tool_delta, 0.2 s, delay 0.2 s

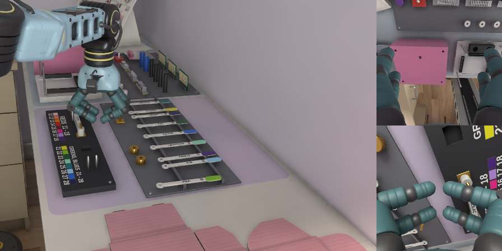R -161 395 817, 0 100 0, -100 0 -2, 7, tips 19 -12 108, 19 12 109, -19 12 109, -19 -11 109. L -259 192 1292, 0 100 0, 38 0 -92, 112, tips 19 66 131, 19 -66 131, -19 -66 131, -19 66 131. Base. Camera 1216, 3 43 90, 100 -8 0

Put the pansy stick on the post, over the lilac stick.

R569367500501500607500t500500500i500500500m500500500r500500500 L500500500 B500500500
